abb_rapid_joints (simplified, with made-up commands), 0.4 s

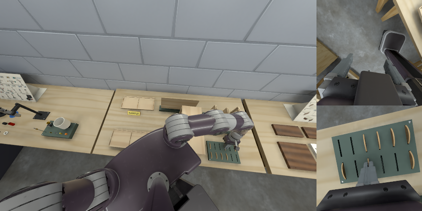R joints 115 89 9 52 -32 39 -48, -205 -570 818, -27 22 -94, 65 76 -1, 2. L joints 81 9 34 119 0 18 -81, 102 462 1080, 0 0 -100, 1 -100 0, 94. Torso joints 876. Base. Head -34 60. Camera -7 -39 1735, 41 -28 -87, -57 -82 0
T_ROB_R: MoveAbsJ [115.5,89.0,8.8,52.5,-31.9,39.4,-48.3], v10, fine, tool0;
T_ROB_R: g_MoveTo 2.5;
T_ROB_L: MoveAbsJ [81.0,8.9,34.0,118.6,0.3,18.4,-80.9], v10, fine, tool0;
T_ROB_L: g_MoveTo 94.0;
Set_torso [875.9];
Set_base [0.0,0.0,0.0];
Set_head [-34.4,60.1];

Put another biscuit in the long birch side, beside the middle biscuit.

T_ROB_R: MoveAbsJ [115.2,80.2,11.5,60.4,-32.4,37.7,-48.2], v100, fine, tool0;
T_ROB_R: g_MoveTo 0.0;
Set_base [0.1,0.0,0.0];
